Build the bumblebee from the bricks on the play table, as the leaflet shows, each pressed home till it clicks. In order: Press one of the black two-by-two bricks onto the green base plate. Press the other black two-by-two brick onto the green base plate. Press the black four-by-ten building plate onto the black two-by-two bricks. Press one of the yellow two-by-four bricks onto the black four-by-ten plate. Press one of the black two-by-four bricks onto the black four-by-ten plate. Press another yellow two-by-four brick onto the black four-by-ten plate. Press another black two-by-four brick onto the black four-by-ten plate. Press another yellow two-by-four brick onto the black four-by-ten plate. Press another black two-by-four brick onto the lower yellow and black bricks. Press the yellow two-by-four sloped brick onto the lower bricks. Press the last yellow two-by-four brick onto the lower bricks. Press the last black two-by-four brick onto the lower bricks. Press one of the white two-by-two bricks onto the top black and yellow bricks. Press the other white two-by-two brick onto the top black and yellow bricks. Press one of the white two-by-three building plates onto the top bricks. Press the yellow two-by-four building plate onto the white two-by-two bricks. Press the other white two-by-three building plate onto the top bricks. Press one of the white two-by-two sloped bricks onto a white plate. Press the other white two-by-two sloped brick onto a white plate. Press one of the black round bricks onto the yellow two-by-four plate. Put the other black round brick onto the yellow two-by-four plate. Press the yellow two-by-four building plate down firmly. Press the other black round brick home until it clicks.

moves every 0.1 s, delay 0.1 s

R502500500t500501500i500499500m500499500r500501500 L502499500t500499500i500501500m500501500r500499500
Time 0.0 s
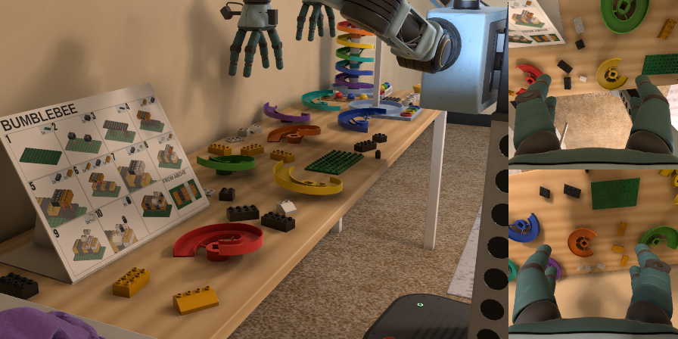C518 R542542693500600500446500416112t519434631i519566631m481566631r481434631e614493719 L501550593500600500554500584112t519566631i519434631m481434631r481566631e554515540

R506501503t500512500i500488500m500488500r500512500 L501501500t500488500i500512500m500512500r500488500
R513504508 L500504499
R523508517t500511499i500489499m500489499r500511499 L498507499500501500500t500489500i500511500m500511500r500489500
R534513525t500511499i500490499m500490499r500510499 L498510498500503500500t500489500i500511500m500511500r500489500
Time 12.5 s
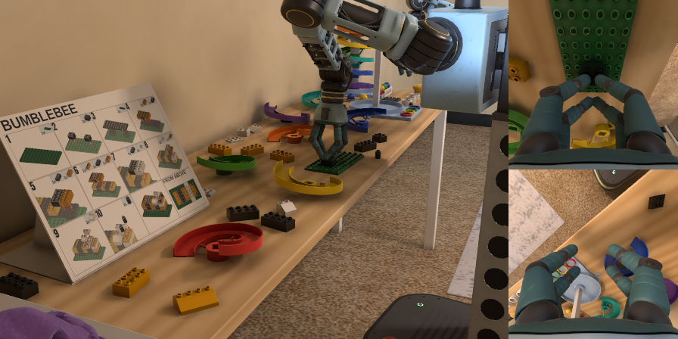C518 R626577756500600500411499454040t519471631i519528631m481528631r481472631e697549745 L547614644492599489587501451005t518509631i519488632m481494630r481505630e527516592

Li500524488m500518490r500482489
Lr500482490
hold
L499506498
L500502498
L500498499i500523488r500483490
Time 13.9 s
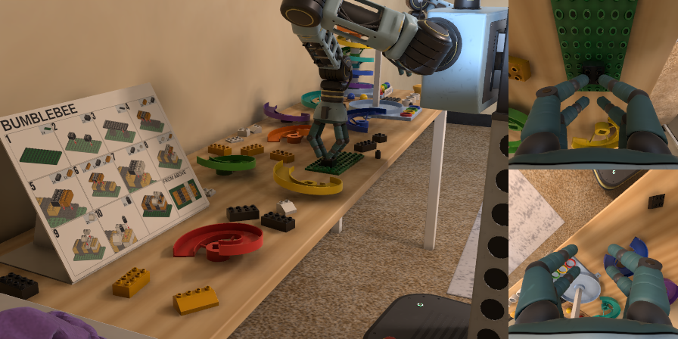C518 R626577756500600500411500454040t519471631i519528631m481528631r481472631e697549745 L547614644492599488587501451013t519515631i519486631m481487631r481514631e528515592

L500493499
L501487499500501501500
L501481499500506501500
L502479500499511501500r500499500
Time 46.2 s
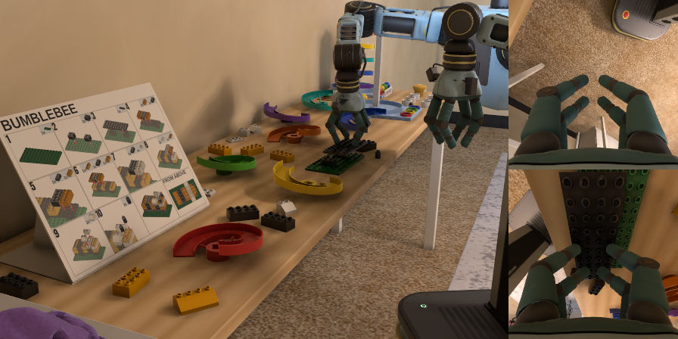C518 R563607657507599513413500549034t519475631i519526632m481513629r481486629e577534723 L596578543501600500594499534013t518515631i519486631m481486631r481514631e665542519

hold
R497501504
R492502507
R488503509
R488503509501499499500
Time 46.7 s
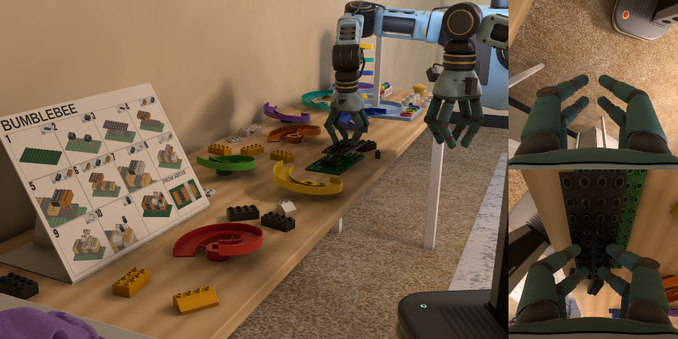C518 R562607658507599512413500549034t519475631i519526632m481514629r481486629e577534723 L596578543501600500594499534013t518515631i519486631m481486631r481514631e665542519

R490504508
R493505506
R496506504e500500500
R498507502e500500500
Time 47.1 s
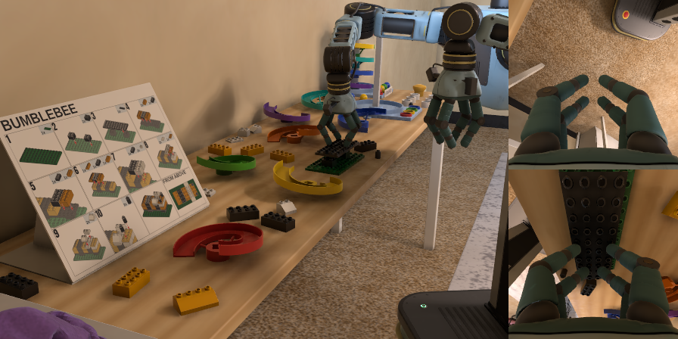C518 R558609661509599514412501548034t519475631i519526632m481514629r481486629e577535724 L596578543501600500594499534013t518515631i519486631m481486631r481514631e665542519

R500507501
R501506501
R501506501t500504499i500491498m500503501r500497501
R501506501t500500499i500497499m500509502r500491502
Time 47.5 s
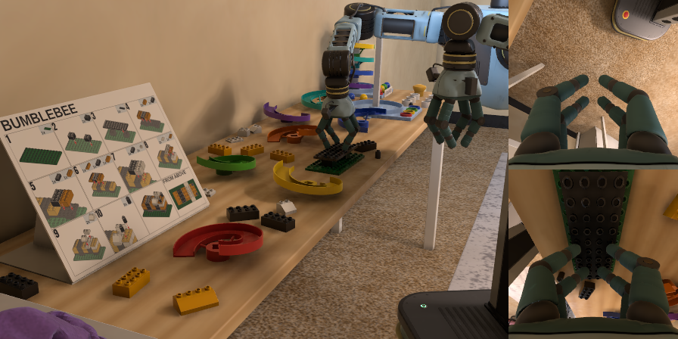C518 R557612661508599514412501548034t519475631i519526632m481514629r481486629e577536723 L596578543501600500594499534013t518515631i519486631m481486631r481514631e666542519

R501507502t500498500i500501499m500513502r500488502
R501509502t500497501i500502500r500489502
R502510502r500493501
R502512502
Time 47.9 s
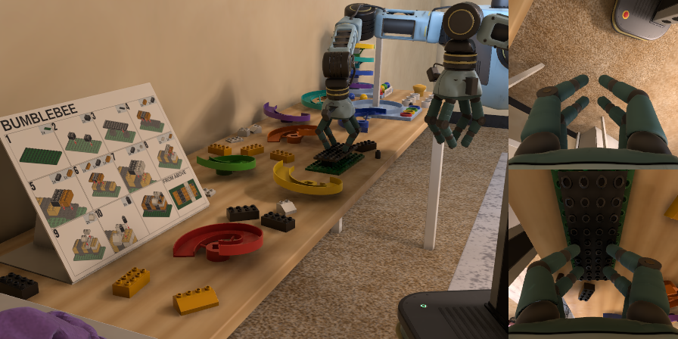C518 R557612661508599513412500548035t519474630i519526630m481523631r481477631e577536724 L596578543501600500594499534013t518515631i519486631m481486631r481514631e665541519

R502514503t500497501i500503501
R502514503
R502514503t500496501i500503502
hold
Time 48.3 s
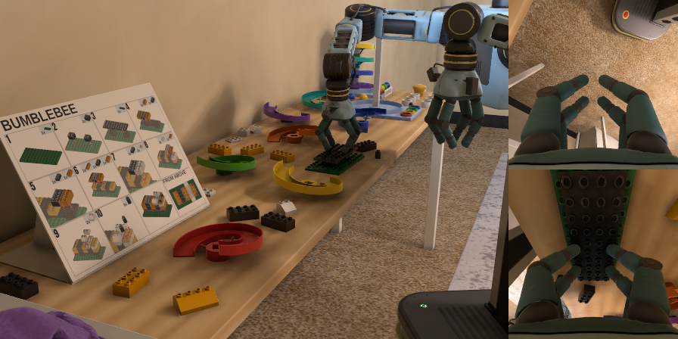C518 R557613661507599512412500548035t519475630i519526630m481527631r481473631e577537724 L596578543501600500594499534013t518515631i519486631m481486631r481514631e665541519

Rt500495502
R502513503502500498500i500503503
Rt500494502i500504503
R502511502
R501501501t500494502
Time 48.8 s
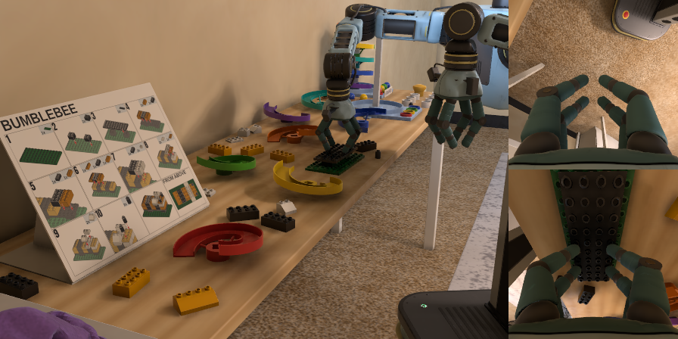C518 R557613661506599511412500548035t519474630i519526630m481527631r481473631e577537725 L596578543501600500594499534013t518515631i519486631m481486631r481514631e665541519

R501489500i500505503
R498476500502501498500t500495502
R493466502502503499500t500499500i500505501m500502500r500499500
R480465506502507499500t500502499i500500499
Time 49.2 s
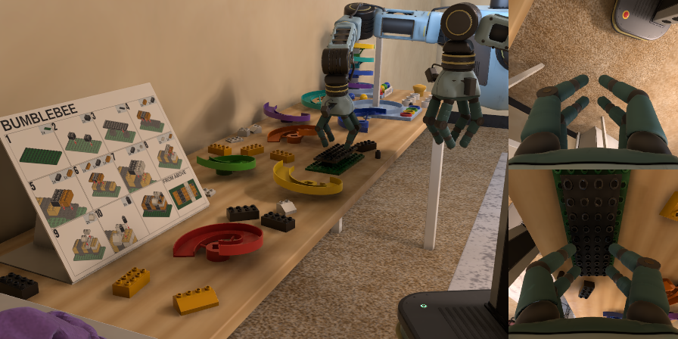C518 R556610661508599513412501548045t519469632i519530633m481527631r481473631e577535724 L595578543501600500594499534013t518515631i519486631m481486631r481514631e665542519

R464471510502511498500i500498498
R447479513502514498500t500502499
R439487515503515498500
R440495515503514499500
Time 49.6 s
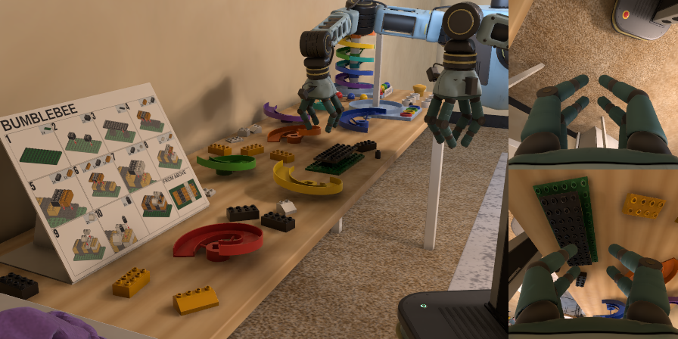C518 R545599664511598514419501558042t519471631i519529631m481528631r481472631e577532722 L596578543501600500594499534013t518515631i519486631m481486631r481514631e665542519

R446501514502512499500
R460510511501508500500
R474517508501504501500
R487520505
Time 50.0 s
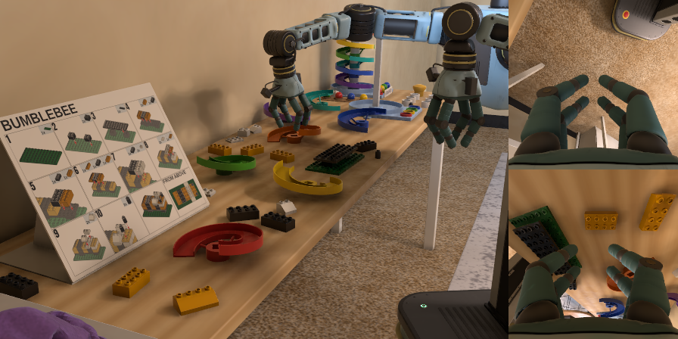C518 R524600668517598514429502571041t519471631i519528631m481529631r481472631e574535710 L596578543501600500594499534013t518515631i519486631m481486631r481514631e666542519

R495517502
R499511501
hold
hold
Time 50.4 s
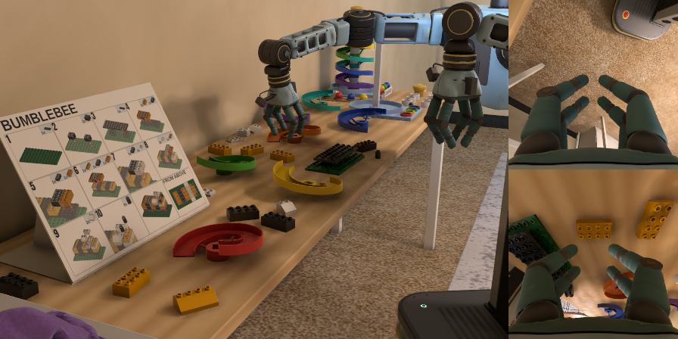C518 R522605669516598515430501571041t519471631i519528631m481529631r481472631e574539706 L596578543501600500594499534013t518515631i519486631m481486631r481514631e666542519

hold
R501500501500501500500
hold
hold
hold
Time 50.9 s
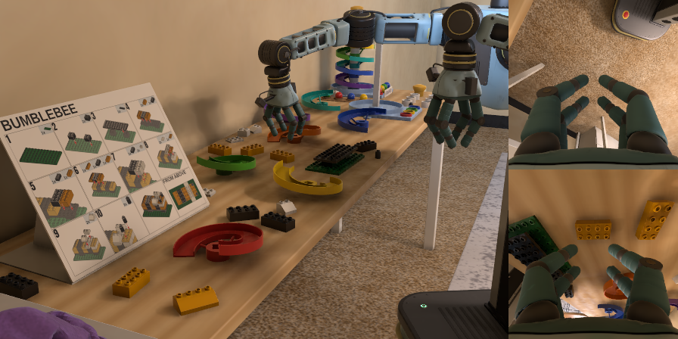C518 R522605669516598515430501571041t519471631i519528631m481529631r481472631e574539706 L596578543501600500594499534013t518515631i519486631m481486631r481514631e666542519

hold
hold
R502499502
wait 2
R501500501
hold
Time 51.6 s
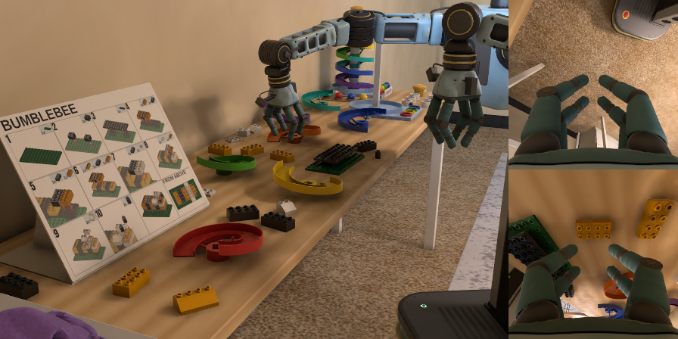C518 R522605669516598515430501571041t519471631i519528631m481529631r481472631e574539707 L596578543501600500594499534013t518515631i519486631m481486631r481514631e666542519

hold
R501506501499499501500
R500513500
R500519500499498502500
R500521500499498502500
R501519501
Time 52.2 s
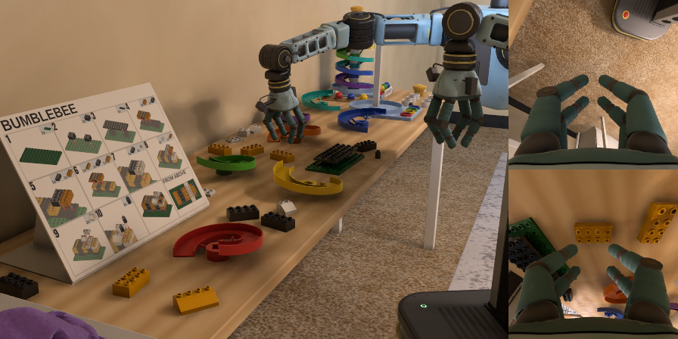C518 R522608669515598514429501571041t519471631i519528631m481529631r481472631e574541707 L596578543501600500594499534013t518515631i519486631m481486631r481514631e666542519

R501516501
R501511501
R501507501
hold
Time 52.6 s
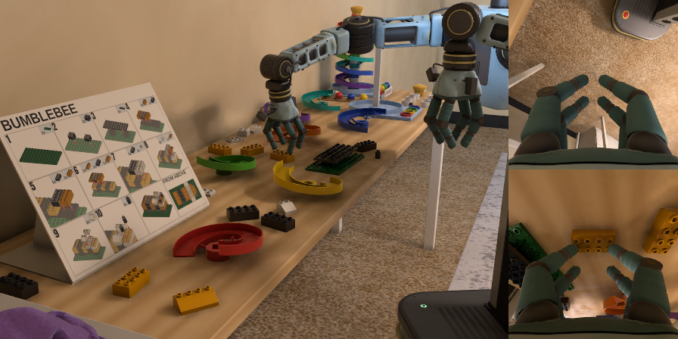C518 R521615669513598514428500570041t519471631i519528631m481529631r481472631e574544706 L596578543501600500594499534013t518515631i519486631m481486631r481514631e666542519

hold
hold
Rt500505500i500495500m500495500r500506500
hold
Rt500505500
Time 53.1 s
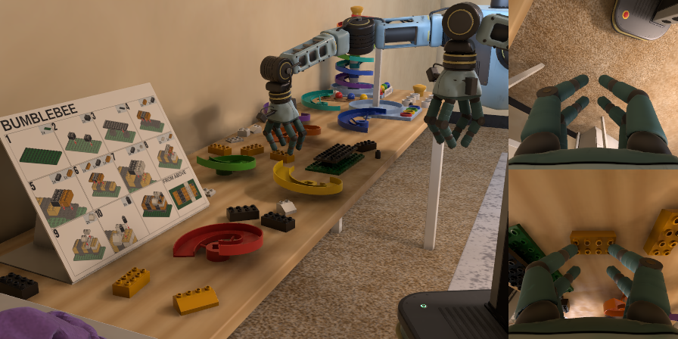C518 R521616669513598514428500570040t519472631i519528631m481528631r481473631e574544707 L596578543501600500594499534013t518515631i519486631m481486631r481514631e666542519

Rt500505500i500495500m500495500r500504500
Rt500501500i500495500
hold
Rt500504499i500494499m500497499r500505499
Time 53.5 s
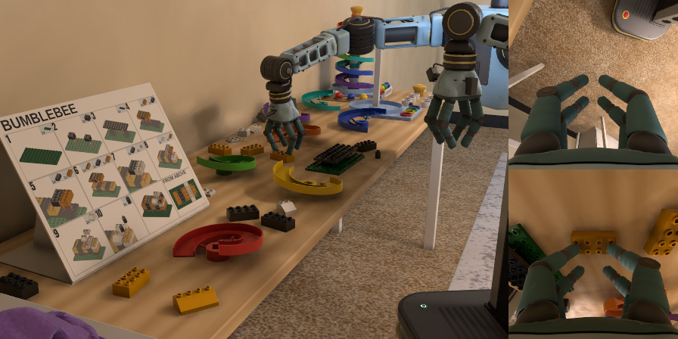C518 R522616669513598513428500570036t519474632i519526632m481521631r481479631e574544707 L596578543501600500594499534013t518515631i519486631m481486631r481514631e666542519

Rt500510497i500486496m500489497r500513496
Rt500516495i500479492m500482493r500519492
Rt500517495i500477492m500483493r500517492
Rt500516495m500490495r500510495
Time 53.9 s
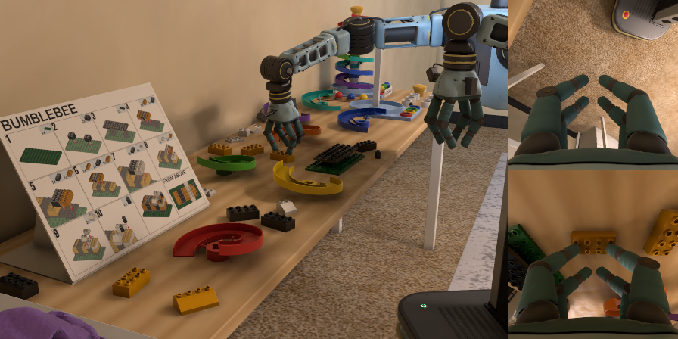C518 R521616669513598514428500570035t519475631i519525631m481509627r481493627e574544707 L596578543501600500594499534013t518515631i519486631m481486631r481514631e666542519

Rm500495498r500505498
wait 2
R501493501
R501485501
R504473500500499500500t500513496i500481493m500498499r500502499
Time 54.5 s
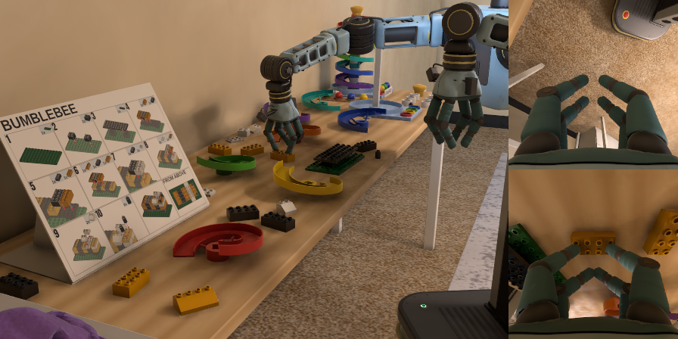C518 R521615669513598514428500570034t519475631i519525631m481507626r481495626e574544707 L596578543501600500594499534013t518515631i519486631m481486631r481514631e666542519

R510466499499497500500t500509498i500487497m500504502r500496502e501477511
R524463496499494501500t500507498i500489497m500506502r500494502e503472522
R539464493499491501500t500509498i500487496m500503501r500497501e506474530
R554469489499488501500t500510498i500485496m500499500r500501500e509477534
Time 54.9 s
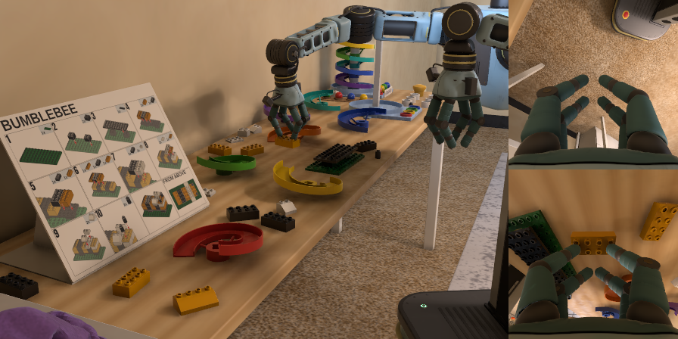C518 R526603668511598514425500566035t519475631i519526631m481511628r481491627e574537711 L596578543501600500594499534013t518515631i519486631m481486631r481514631e666542519

R562475487498486501500t500512497i500482495m500496499r500504499e509481530
R563483487498487500500t500513497i500480494m500494498r500506498e508486523
R558491488498489499500t500514496i500478493m500493497r500506497e506491515
R544505491499492499500t500515495i500477492r500506497
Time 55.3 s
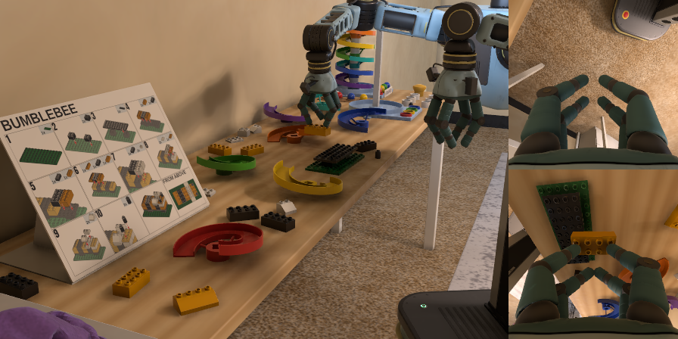C518 R544596664507599513416499555035t519475631i519526631m481508627r481494627e577529723 L596578543501600500594499534013t518515631i519486631m481486631r481514631e666541519

R528517495t500514496i500478493m500496498r500504498
R514522498r500503498
R506518500t500510498i500485496m500502501r500498501
R502511501t500506499i500490498m500507503r500493503
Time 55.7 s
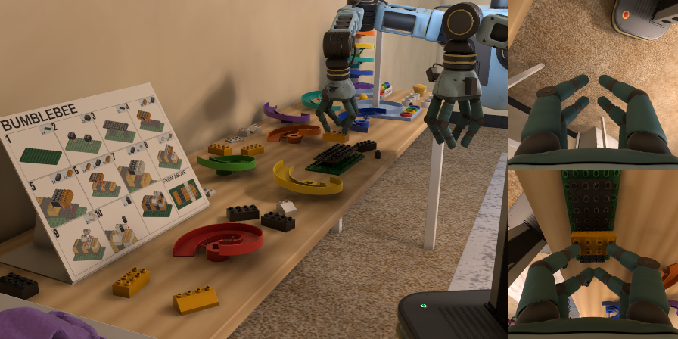C518 R557601661507599513413500549034t519475631i519526631m481507627r481494626e578530725 L596578543501600500594499534013t518515631i519486631m481486631r481514631e665542519

Rm500507502
hold
hold
hold
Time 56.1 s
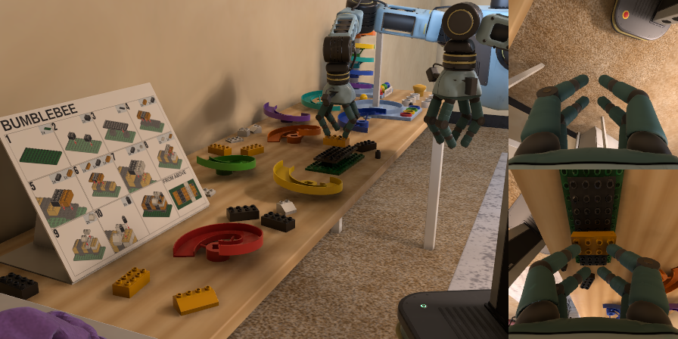C518 R557603661507599513413500549035t519475631i519526632m481514629r481488629e578531725 L596578543501600500594499534013t518515631i519486631m481486631r481514631e665542519

Rt500507498i500489497m500499500r500501499
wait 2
R502501500499499501500
R502502500498499501500
R502505501
R501506501498500501500
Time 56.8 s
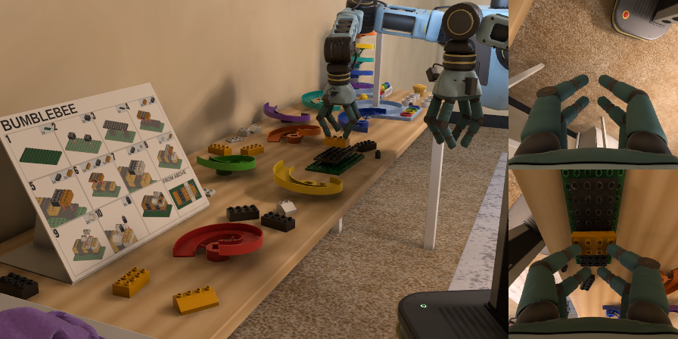C518 R557603661507599512412500548035t519476631i519526631m481513629r481489628e578531725 L596578543501600500594499534013t518515631i519486631m481486631r481514631e665542519

R501508501
R501508501
R502507501
R501506501r500499500
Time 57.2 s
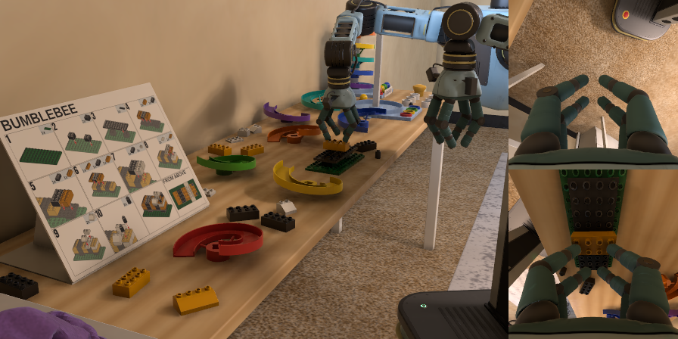C518 R557606661506599511412500548035t519476631i519526631m481513629r481489628e578533726 L596578543501600500594499534013t518515631i519486631m481486631r481514631e665542519

R501506501t500504499i500492498m500503501r500495502
R501506501t500500499i500497499m500509502r500489503
R501507501t500498500i500501500m500513502r500485503
R501509502t500497501m500511502
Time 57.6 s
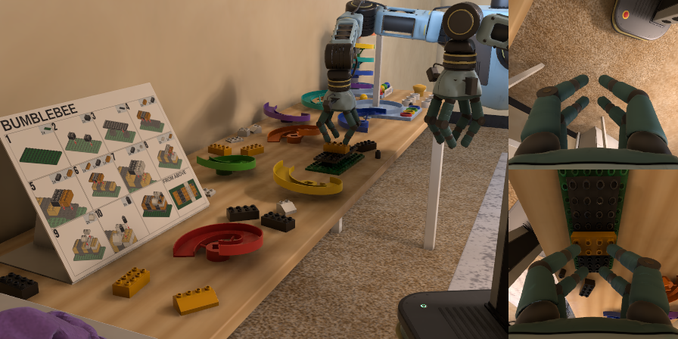C518 R557608661505599510412500548035t519475630i519526631m481518630r481483630e578533726 L596578543501600500594499534013t518515631i519486631m481486631r481514631e665542519

R502510502t500497501i500501500m500507501
R502511503t500497501
R502513504t500496501i500502501r500498500
R503514504
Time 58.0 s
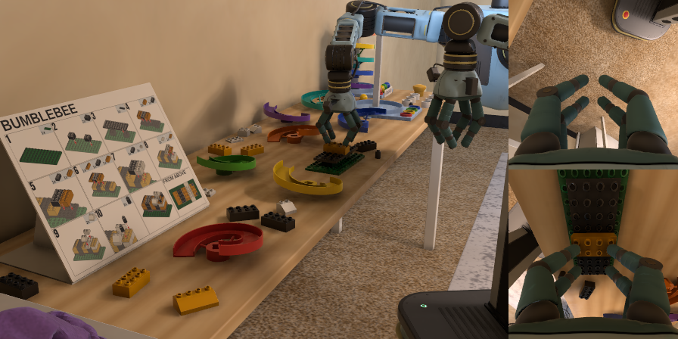C518 R557608661505599509412500548036t519475630i519526630m481527631r481474631e578534726 L596578543501600500594499534013t518515631i519486631m481486631r481514631e665542519

R502514504t500495502
Ri500502502
Rt500494502
hold
Rt500493502
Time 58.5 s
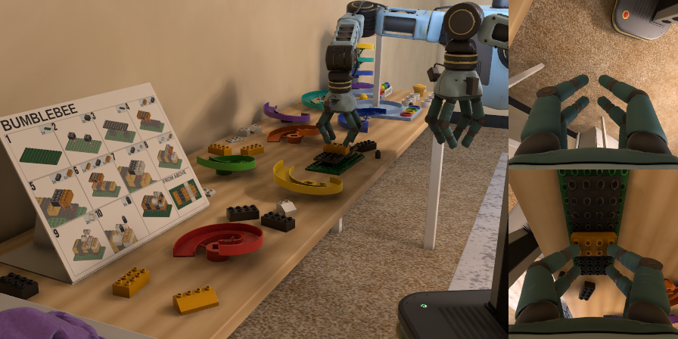C518 R557609661504600508412500548036t519475630i519527630m481527631r481473631e578534727 L596578543501600500594499534013t518515631i519486631m481486631r481514631e665542519

R502511502i500503503
R501501501
R501489500503501498500t500492503
R502478501503505498500
R504469504502511499500t500499500i500504501m500502500r500499500
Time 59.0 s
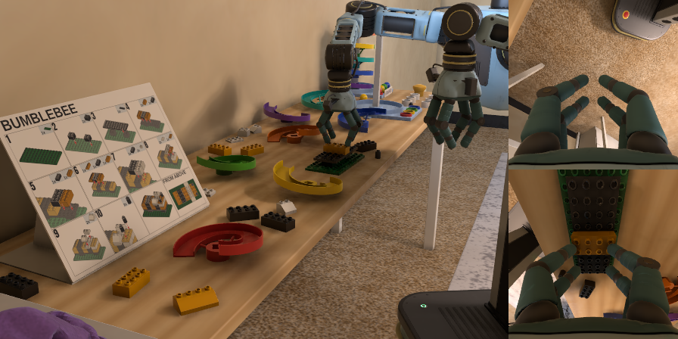C518 R557608661505599509412500548042t519469632i519527632m481527631r481473631e578534727 L596578543501600500594499534013t518515631i519486631m481486631r481514631e665542519

R509470509501520499500t500504499i500501499
R513477514501528499500t500504498i500499498
R516485518502534498500e509491517
R518491520502538498500e511492520
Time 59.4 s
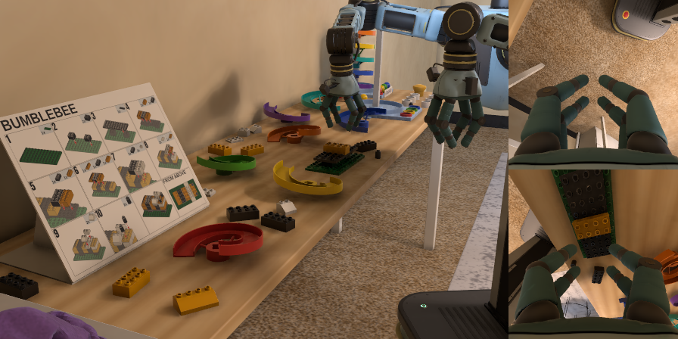C518 R560597664509599509428500570042t519471631i519529632m481528631r481472631e580530730 L596578543501600500594499534013t518515631i519486631m481486631r481514631e665542519

R520495522501540497500
R521497522501541497500
R521499523501541497500
R521500523501540497500
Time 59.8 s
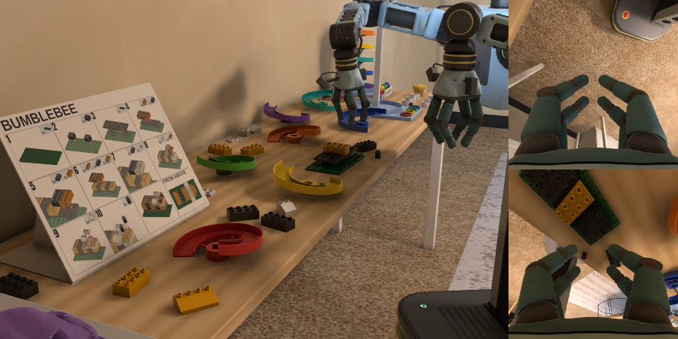C518 R567595672515599504470500595041t519471631i519528631m481529631r481472631e584528739 L596578543501600500594499534013t518515631i519486631m481486631r481514631e665542519

R521501523500540498500
R521501523500540498500e527502531
R521502523500540497500
R521503522500539497500
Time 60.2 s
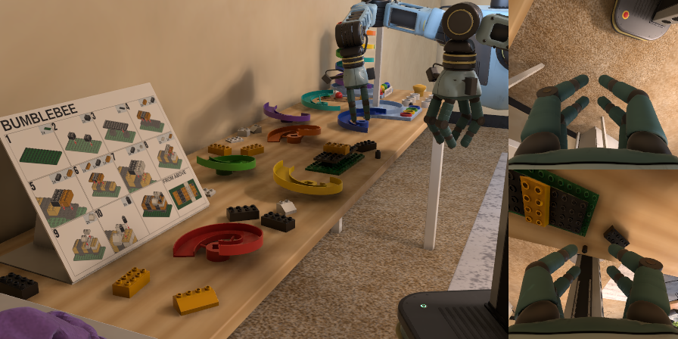C518 R574596680518598496520500598041t519471631i519528631m481529631r481472631e593529750 L596578543501600500594499534013t518515631i519486631m481486631r481514631e665542519

R521505522499536497500
R520508521499532498500
R517514518500524499500
R514520514500515499500
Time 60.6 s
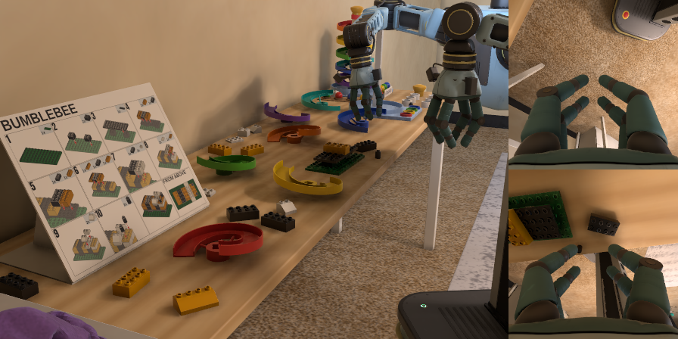C518 R580597687517598488556501583041t519471631i519528631m481529631r481472631e605532761 L596578543501600500594499534013t518515631i519486631m481486631r481514631e665542519

R508521508500507499500
R504517504
R501510501
R501504500
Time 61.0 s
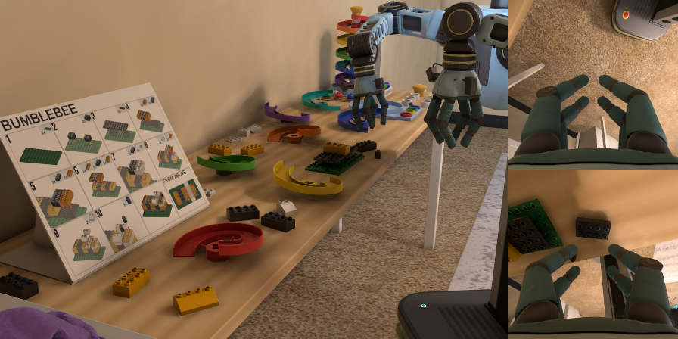C518 R584605690517597485567500574041t519471631i519528631m481529631r481472631e610536765 L596578543501600500594499534013t518515631i519486631m481486631r481514631e665542519

hold
hold
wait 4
R500507500501504501500
R500513500501507502500
